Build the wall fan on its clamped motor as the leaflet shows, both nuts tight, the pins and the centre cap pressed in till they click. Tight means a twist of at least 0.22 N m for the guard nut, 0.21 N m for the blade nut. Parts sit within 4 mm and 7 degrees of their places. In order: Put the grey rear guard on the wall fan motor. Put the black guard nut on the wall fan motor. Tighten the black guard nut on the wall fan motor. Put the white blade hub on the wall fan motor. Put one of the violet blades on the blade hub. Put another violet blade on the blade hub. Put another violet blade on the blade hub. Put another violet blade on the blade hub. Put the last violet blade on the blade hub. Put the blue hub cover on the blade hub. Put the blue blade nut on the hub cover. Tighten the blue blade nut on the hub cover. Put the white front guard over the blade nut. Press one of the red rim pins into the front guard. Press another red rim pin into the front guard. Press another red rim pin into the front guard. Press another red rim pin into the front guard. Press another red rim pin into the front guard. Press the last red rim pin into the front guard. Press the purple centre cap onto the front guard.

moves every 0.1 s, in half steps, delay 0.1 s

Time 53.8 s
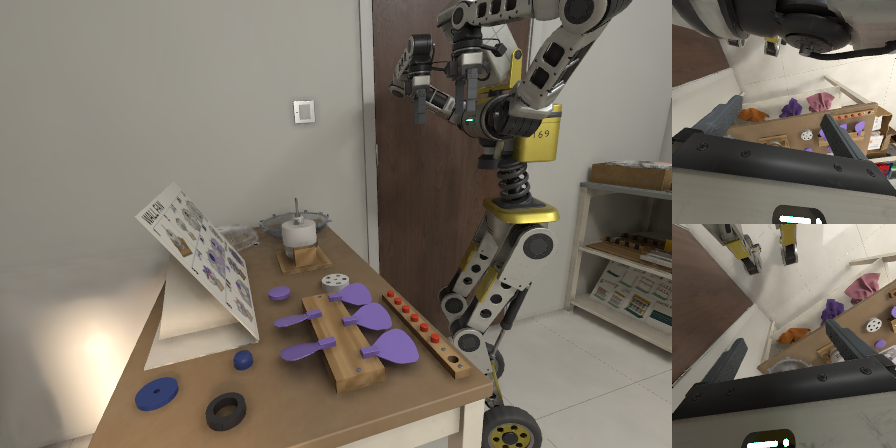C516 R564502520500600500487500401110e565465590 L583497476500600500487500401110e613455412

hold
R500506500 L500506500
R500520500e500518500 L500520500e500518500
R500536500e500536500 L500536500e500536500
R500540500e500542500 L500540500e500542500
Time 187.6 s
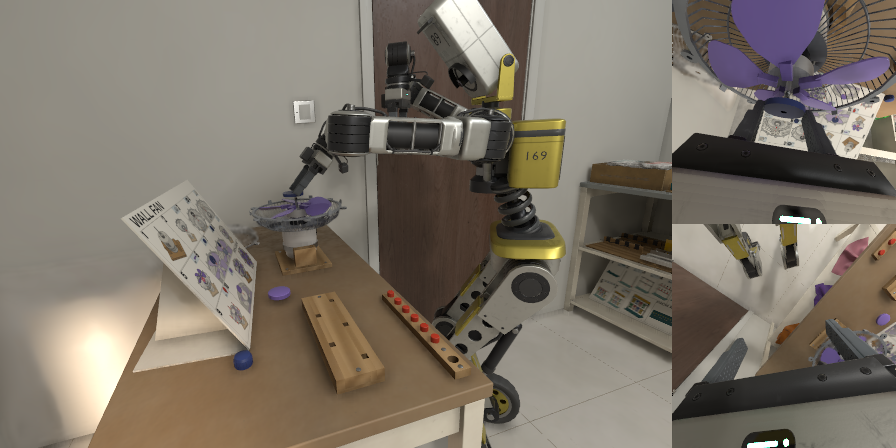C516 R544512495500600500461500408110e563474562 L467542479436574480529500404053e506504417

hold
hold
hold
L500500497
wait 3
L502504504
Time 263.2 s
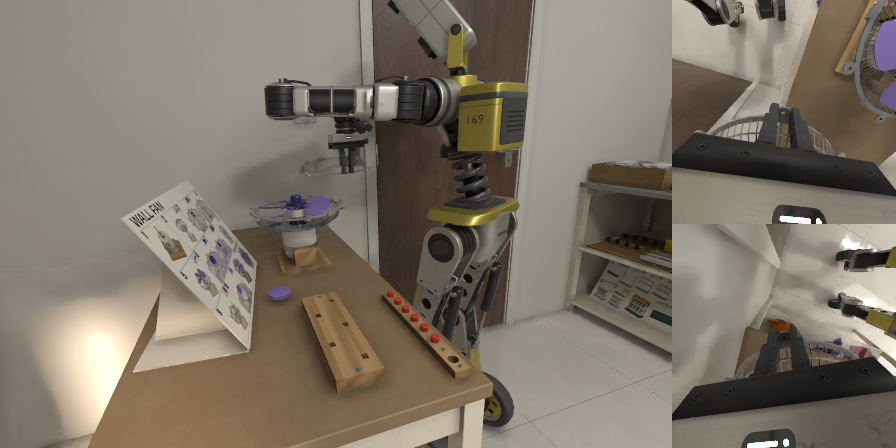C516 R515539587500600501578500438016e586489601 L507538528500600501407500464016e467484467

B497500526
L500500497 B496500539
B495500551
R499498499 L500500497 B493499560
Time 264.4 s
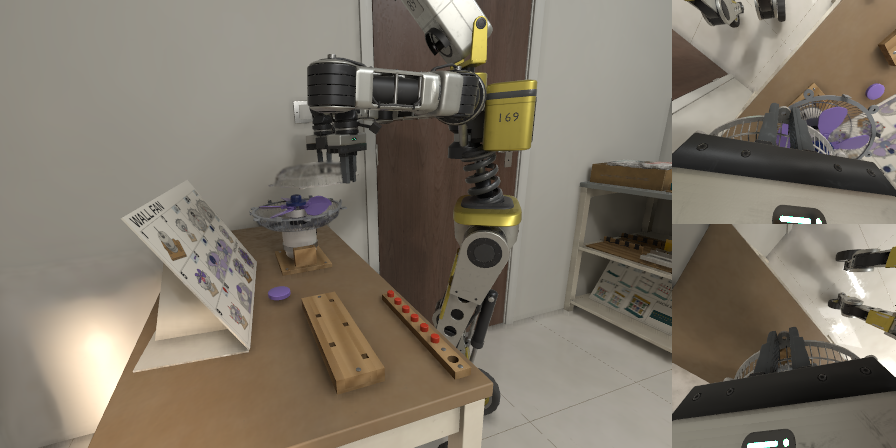C516 R486539532500600500599501484016e540489578 L507539477500600501436500423016e504484403

B497500528
R500500503 B499500515
R499500504 L500498503
hold
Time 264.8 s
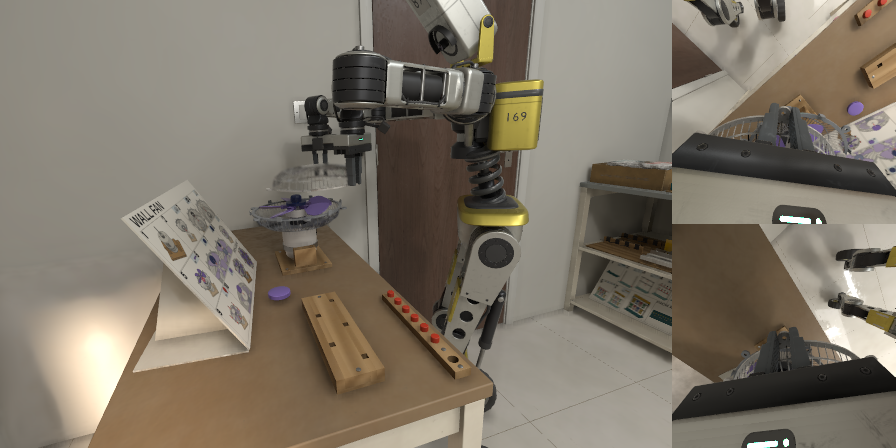C516 R484539524499600500600501491016e536489574 L509538470499600501441500419016e510484397

hold
hold
hold
R507500490500514500500 L481500479500514500500
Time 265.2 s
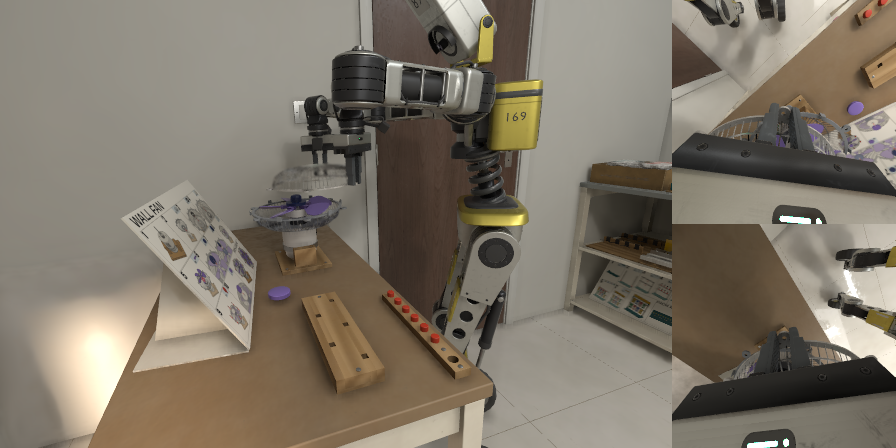C516 R484539524499600500600501491016e536489575 L509538470500600501441500419016e510484398

R512500479500528500500 L459500458500528500500
R515498470500532500500 L451500450500532500500
R515498467500532500500 L448500450500534500500
R513500466500534500500 L444500452499534501500
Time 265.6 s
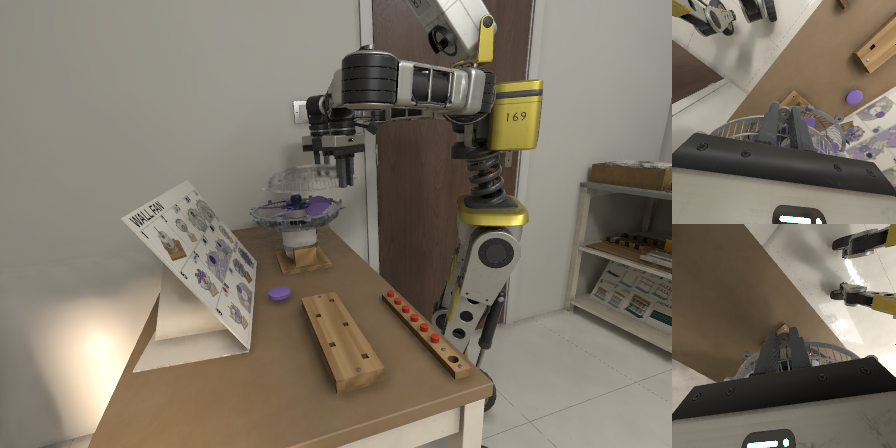C516 R486539520499600500597501474016e535490573 L502538463500600501429501430016e514485392

R513500463500534500500 L442500453500534503500
R513500460500532500500 L441500457500536503500
R512502459500532500500 L440502459499536501500
R509514459500532500500 L441514463499532501500
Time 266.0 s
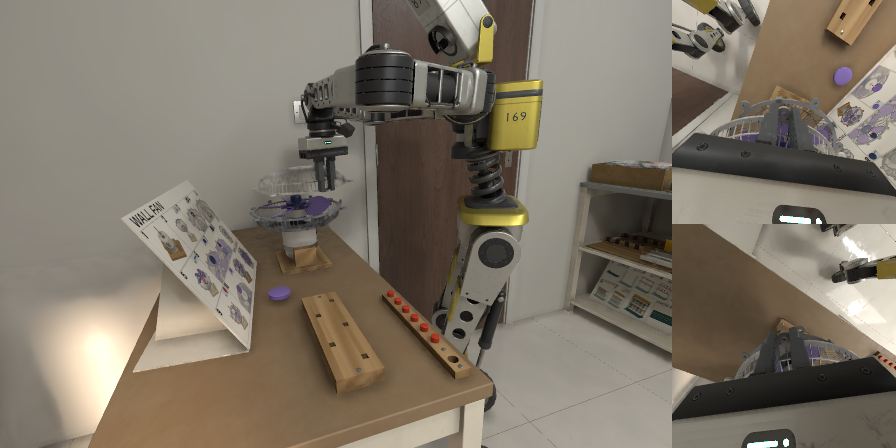C516 R489539512499600501587501450016e534490569 L489539453500600501412501452016e519486386

R506526462500528500500 L447526469500528503500
R504536476500518500500 L466536481500520503500
R503538491e498512493 L487536493
R501524499 L497522500499502501500
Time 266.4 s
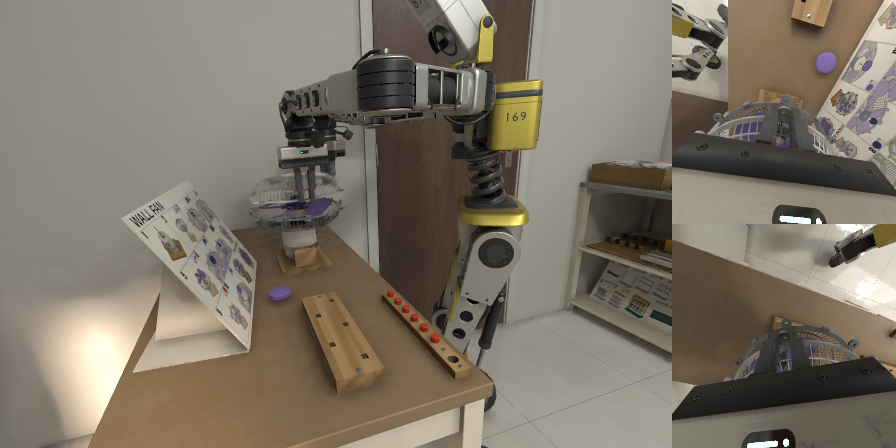C516 R491544504499600501575501433016e532493563 L479544446501600501404501471016e519488386

R501506501500500500500
L500500500
R500498500
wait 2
R500506500500500500500 L500508500e499496499
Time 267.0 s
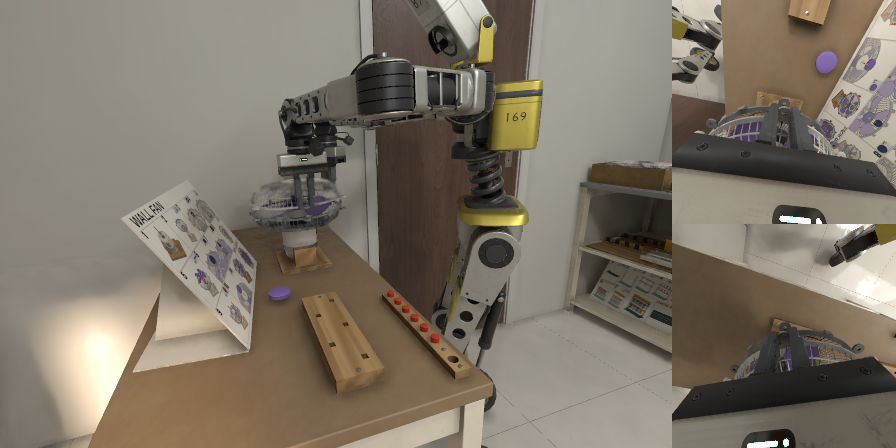C516 R491547504500600501574501433016e532494563 L478547446500600501404500471016e519489386

R500514500 L499516499e500498500
R500518500 L499516499e500502500
R501516499500502500500 L500516500e500504500
R500516500 L500514500
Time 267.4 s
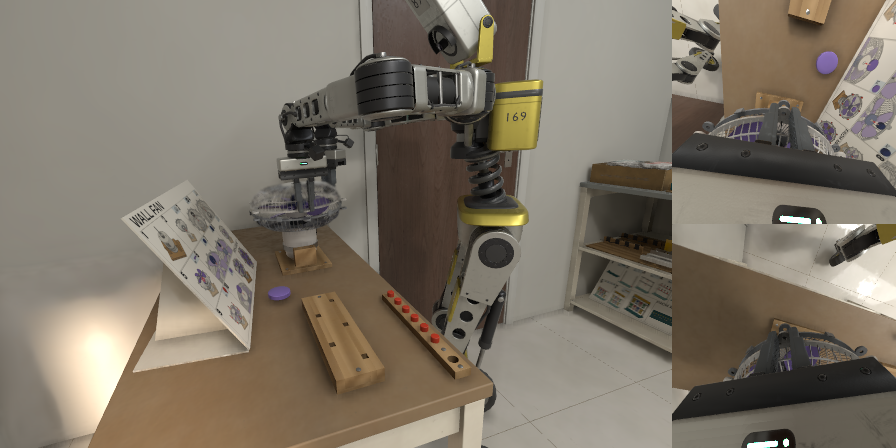C516 R491550504500600500574501433016e532495563 L478549446500600501404500471016e519489386

R500516500 L500514500
R500514500 L500514500
R500512500 L500514500
R500508500
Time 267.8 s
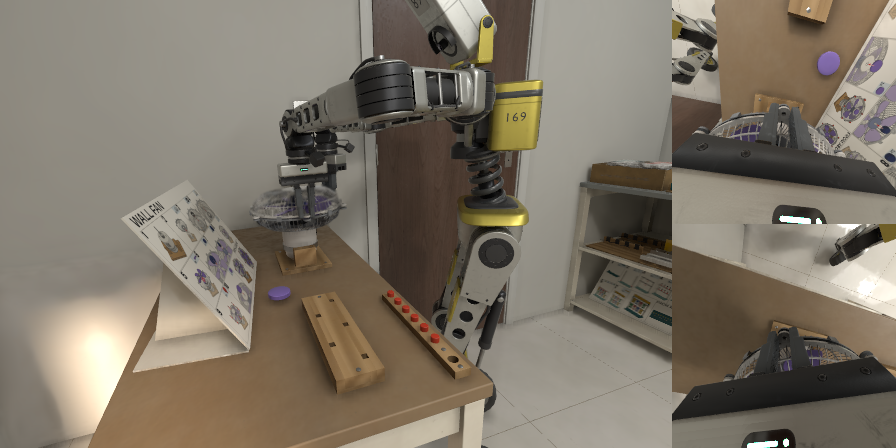C516 R491553504500600501573501432016e533497563 L478553446500600501404500471016e519490387

hold
hold
R500504500500500500516 L500502500501502499516
hold
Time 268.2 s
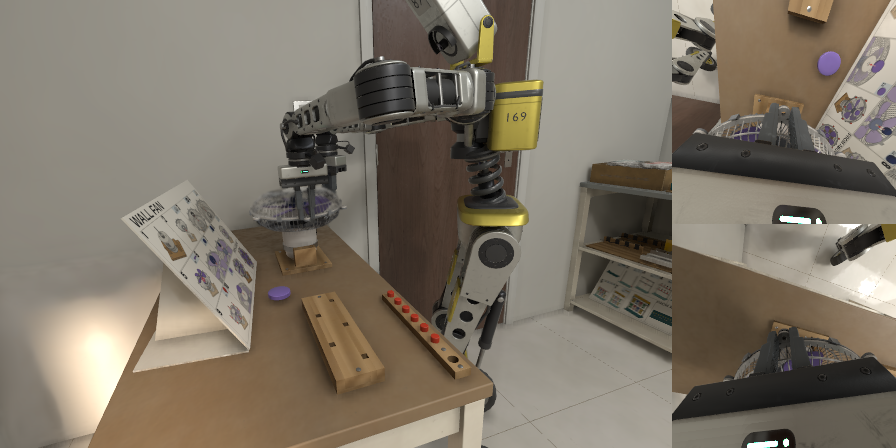C516 R491554504499600501574501432027e533497563 L478554446500600501404500472020e519490387

hold
hold
hold
hold
R500476500 L500474500
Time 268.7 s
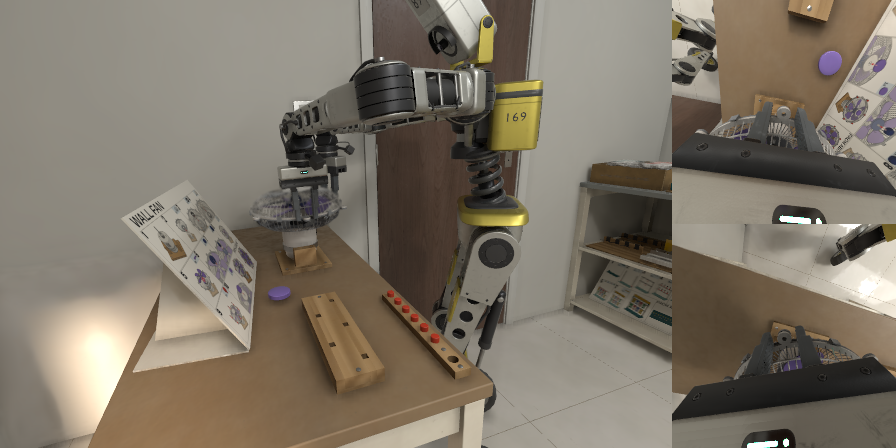C516 R491554504499600501574501432032e533498563 L478554446500600501404501472032e519490387

R497454506 L503450497
R486454526500508500500 L525460482
R471468550500516500500 L547486468
R459486569499522499500 L560520458499498499500
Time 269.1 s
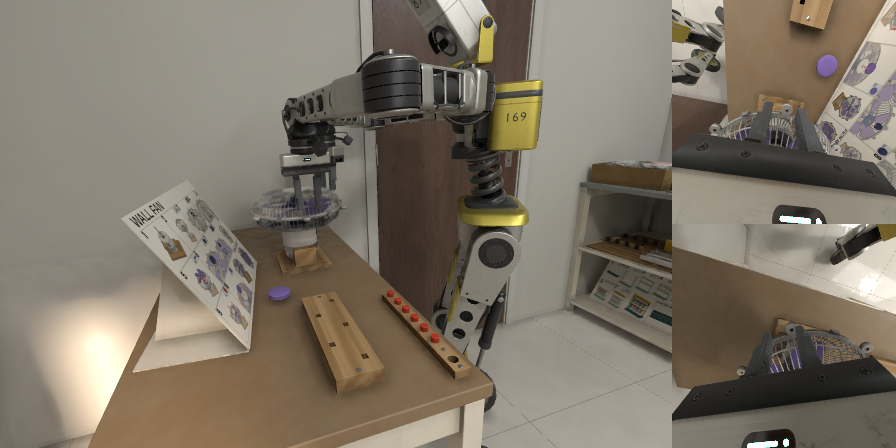C516 R488545510499600501569501428032e533493566 L483546442500600501404500472032e524488382

R454500580499524499500 L565546452
R452508584500526500500 L567560450
R452508584500526500500 L568562452500500500496
R452506584500526500500e506496514 L568560452
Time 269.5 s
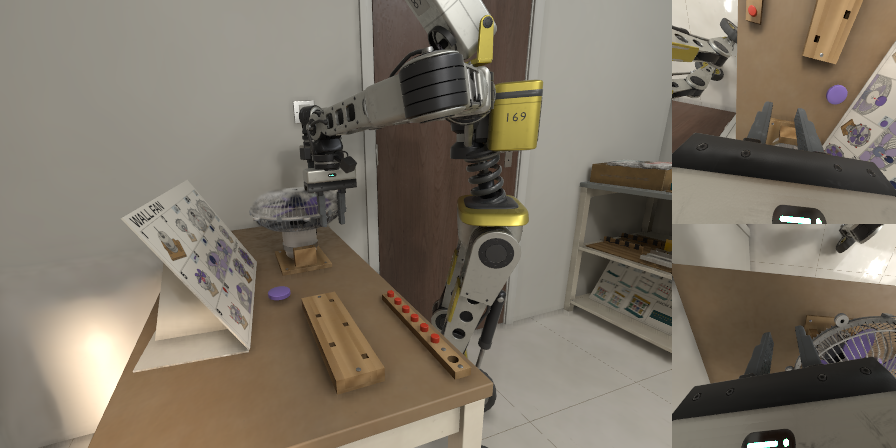C516 R479546526500600500556500417032e535494571 L496557433500600501404501471032e534490375

R451506586500526500500e502492507 L568560452500500500497e569496472
R452508584501526501500 L568560452e566498477
R455508579501524501500 L567560450e565494482
R462504566501520501500 L567558450500498500500e558488483
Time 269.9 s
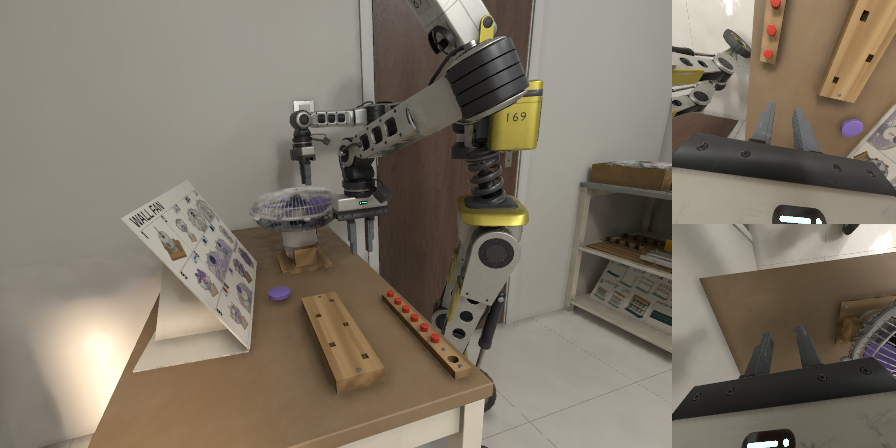C516 R468548545500600500538500408032e535493572 L511570422500600501404500471025e549490368

R473504546500514500500 L564558453e549490489
R484502523500508500500 L549552466
R494500506 L528542480
L513524490
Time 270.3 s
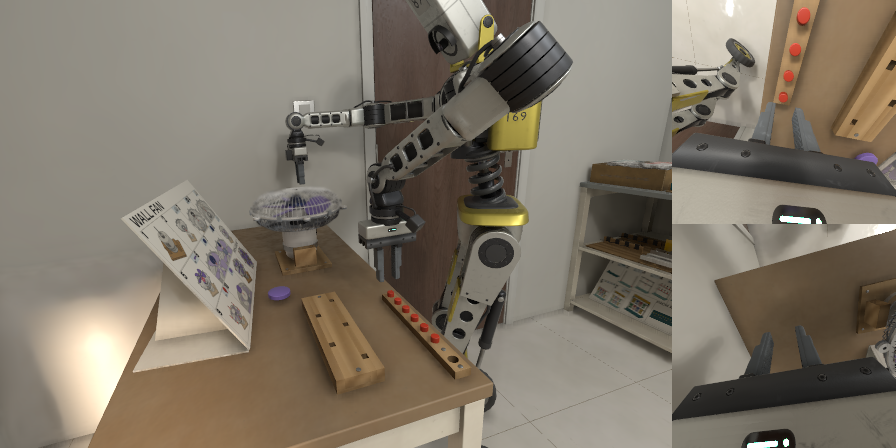C516 R463548553501600500529499404032e534492568 L523582413500600501404500470025e560487365

hold
hold
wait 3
L499500501
hold
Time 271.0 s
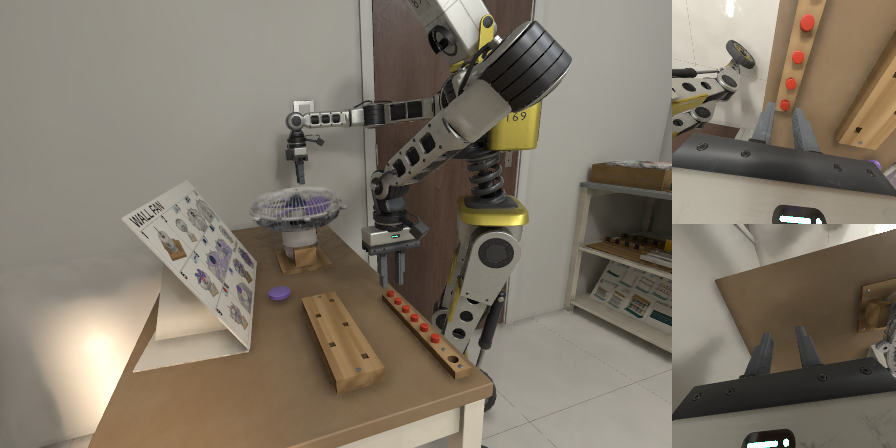C516 R463548553500600500530500404032e534492568 L524584413500600501405500470025e560487365

L499500501
hold
hold
L499514499497500500500
L499530499
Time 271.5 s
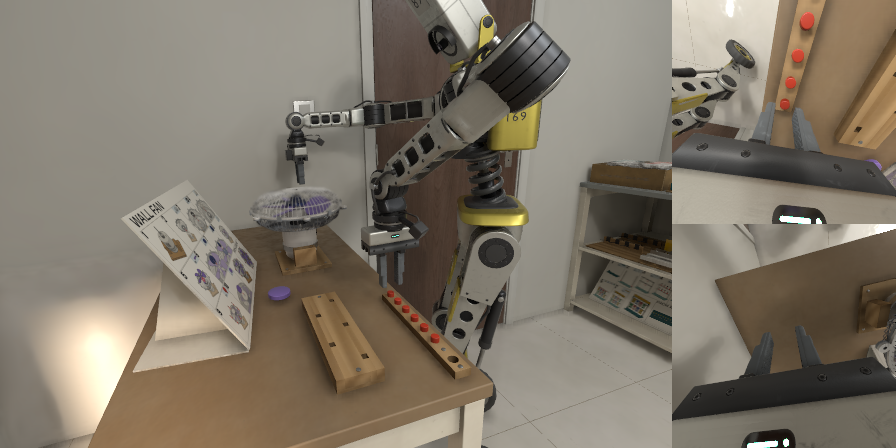C516 R463548553500600500530500404032e534492568 L524585413500600500405500470025e558488366

L500530497
L500520497
L500510500
L500504500
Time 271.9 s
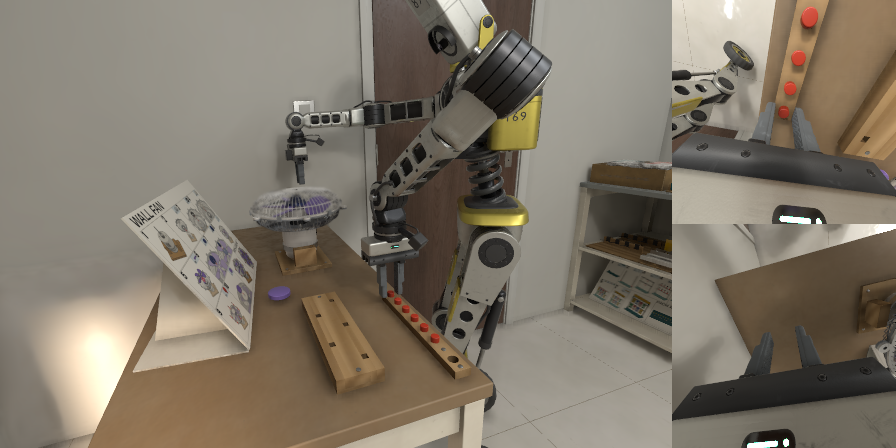C516 R463548553501600500530500404032e534492568 L524590412500600500405500470025e555489366

hold
L500500500500500500475
hold
hold
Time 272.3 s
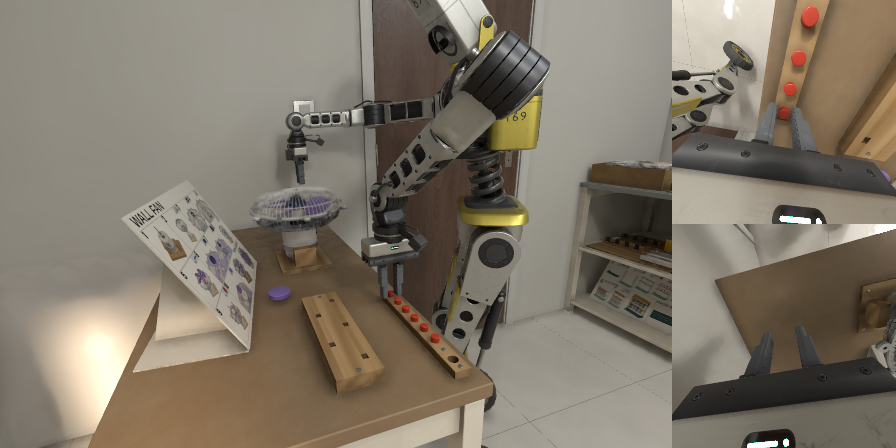C516 R463548553501600500530500404032e534492568 L524591412500600500405500470013e554489367

hold
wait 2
L500472500500496500500
L494442503500490500500
L472434515500480500500
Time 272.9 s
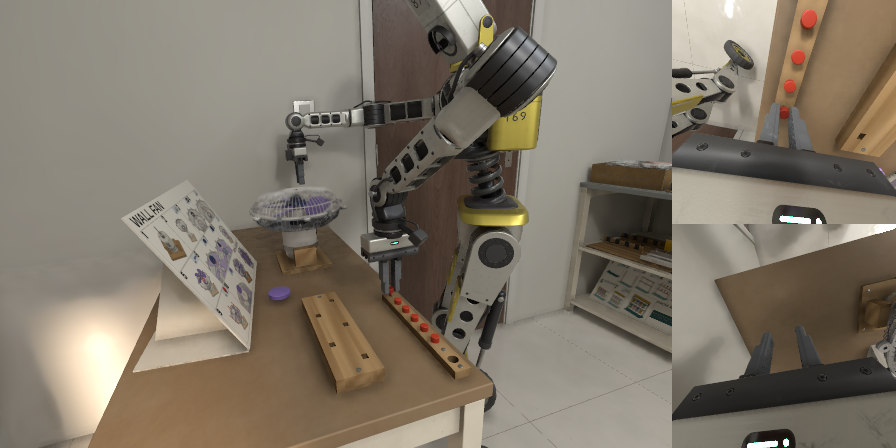C516 R463548553501600500530500404032e534492568 L523586412500600500405500468013e556488366

L445436531500470500500
L429442543500464500500
L426444545500464500500
L436444555500464500500
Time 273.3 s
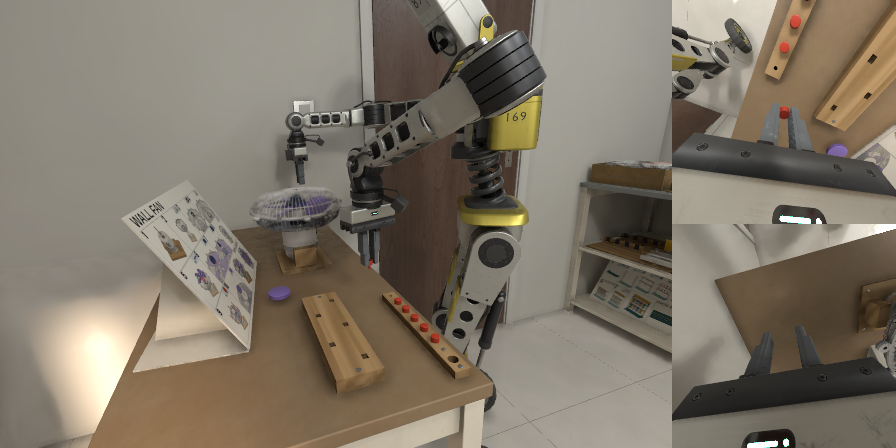C516 R463548553501600500530500404032e534492568 L511572420500600500415500447013e554489367

L449444565500464500500
L469446576500464500500
L486446584500466500500e426498537
L493446588500466500500e423488543
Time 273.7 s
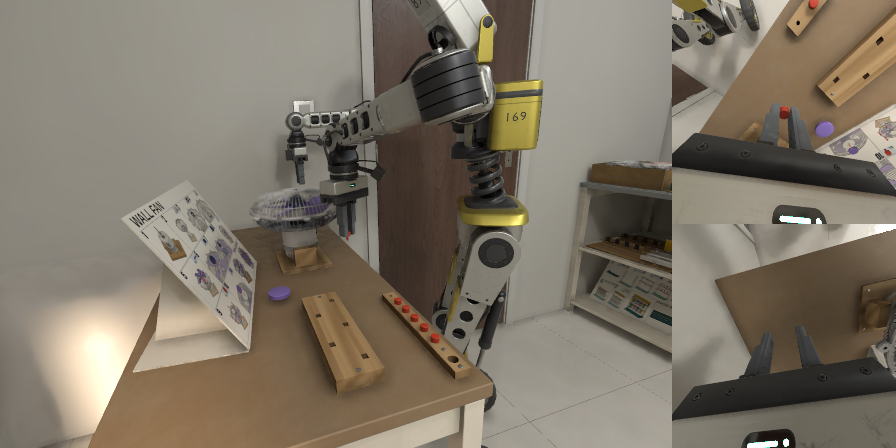C516 R463548553501600500530500404032e534492568 L502560435500600500433500426013e538491372

L495446589500464500500e423486551
L496446591501464499500e425490558
L498448592501464499500e429484565
L498452592500464500500e431484572
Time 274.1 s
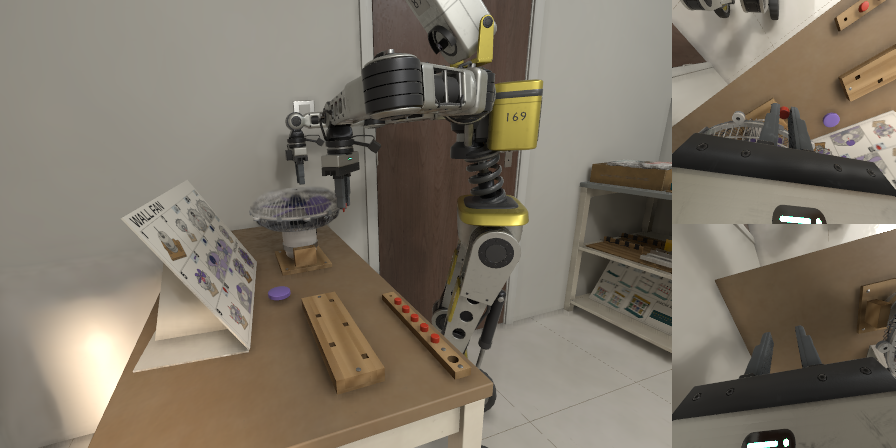C516 R463548553501600500530500404032e534492568 L501547455501600500455500411013e522488384

L496464588500466500500e439486575
L497498561501474499500
L499526530501484501500
L500524508501492501500
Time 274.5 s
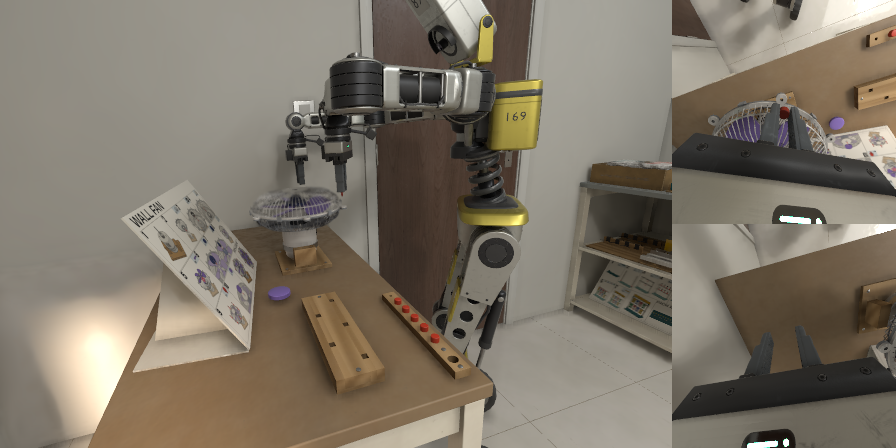C516 R463548553501600500529500404032e534492568 L501543471501600499476500403013e509486399

L501508501
hold
hold
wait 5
L500514497
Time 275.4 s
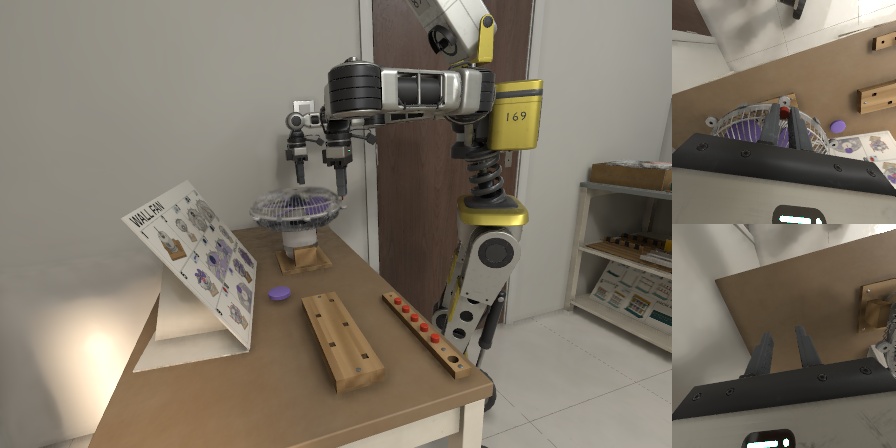C516 R463548553501600500530500404032e534492568 L501545472500600500478500402013e508487400

L501526496
L500526497
L500522500
L500522500
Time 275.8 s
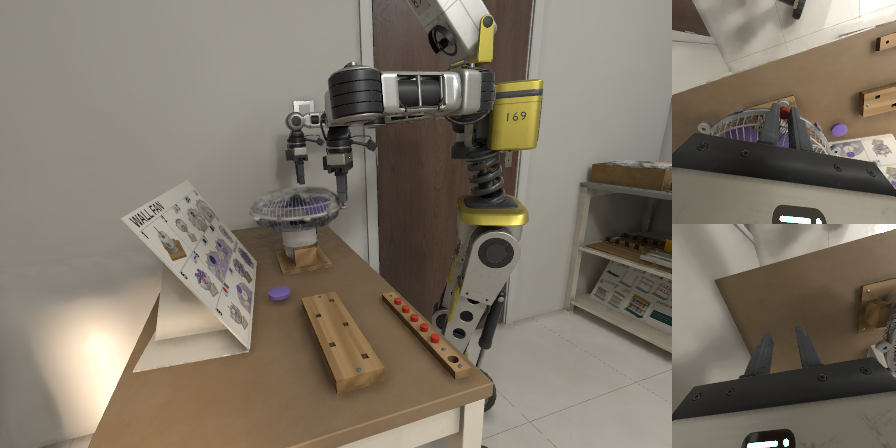C516 R463548553501600500530500404032e534492568 L501550471501600500478500402013e508489400

L500522497
L500520497
hold
L500504497
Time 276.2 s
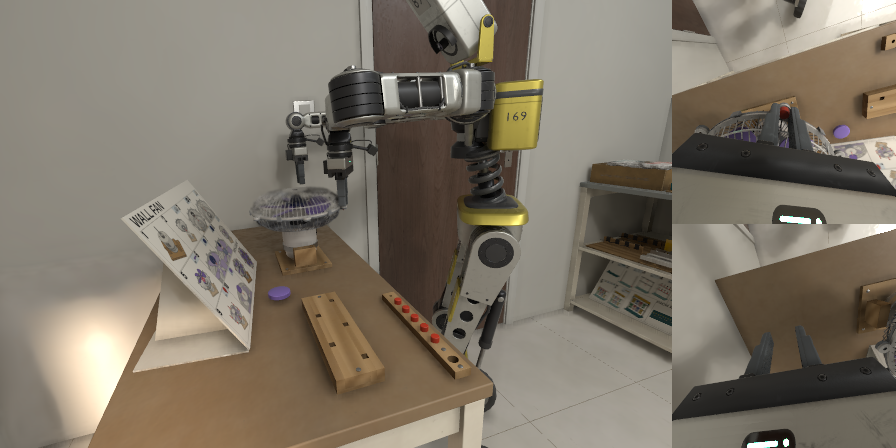C516 R464548553500600500530500404032e534492568 L501552471500600500478500402013e508490400

L500500497
L500498497
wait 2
L500498497500500500512
hold
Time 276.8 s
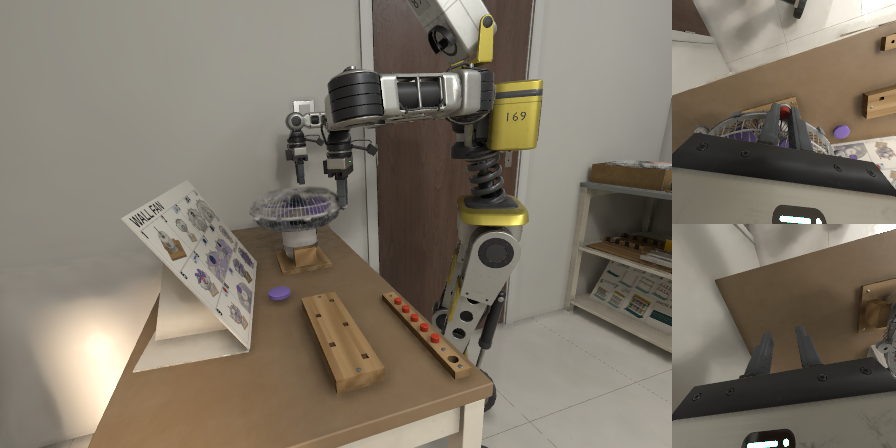C516 R463548553501600500530500404032e534492568 L501552471500600500478501402015e509490399

hold
hold
hold
hold
L500472500
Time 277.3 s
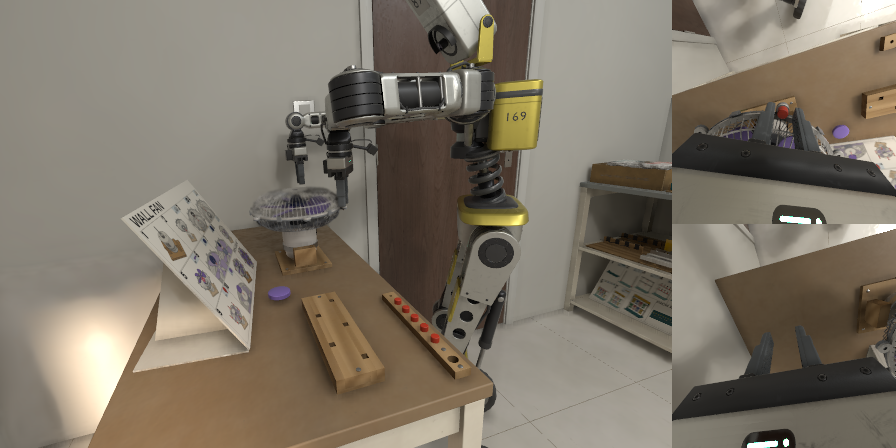C516 R463548553501600500530500404032e534492568 L501552471500600500478500402025e509490399

L500450494500504500500
L502462460499518499500
L505490425499530499500
L505520408500534500500
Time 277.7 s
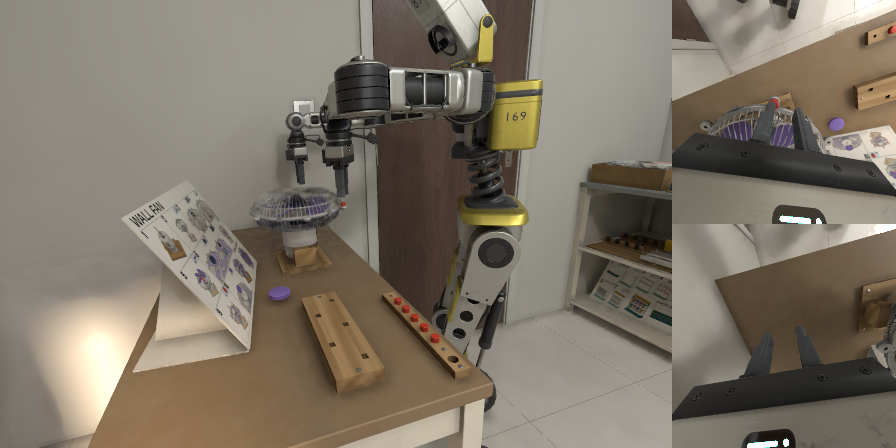C516 R463548553501600500529500404032e534492568 L501545465501600500469500405025e511488396

L506542404500536500500
L506552404500538500500
L506552404500538500500
L506552404500536500500
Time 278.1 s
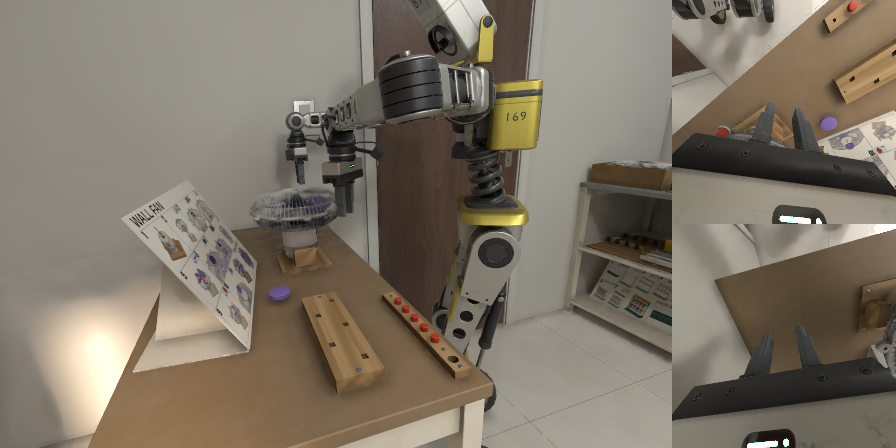C516 R463548553501600500530500404032e534492568 L503555441501600500441501419025e532490376

L508552405500536500500
L515552406499538501500
L526554412499538501500
L546554425500538500500e576490476
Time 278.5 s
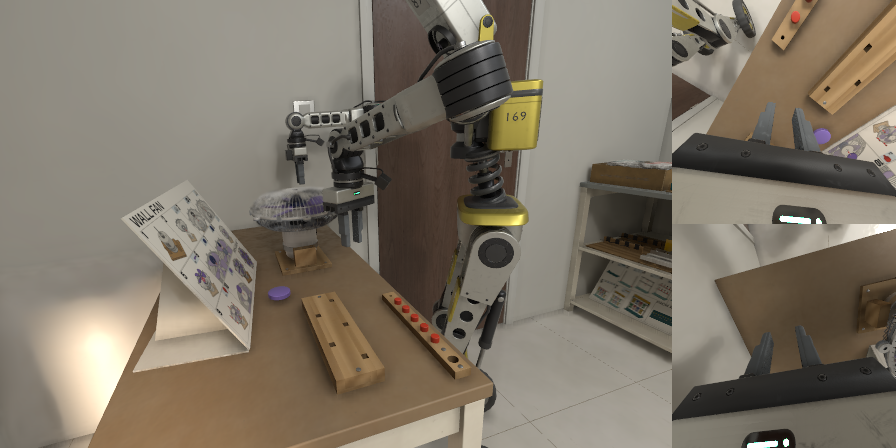C516 R463548553501600500530500404032e534492568 L506567420500600500421500439025e550489368

L564552436500538500500e577490480
L575550445500536500500e575486486
L575550450500534500500e563478492
L559546465499526501500e540486496
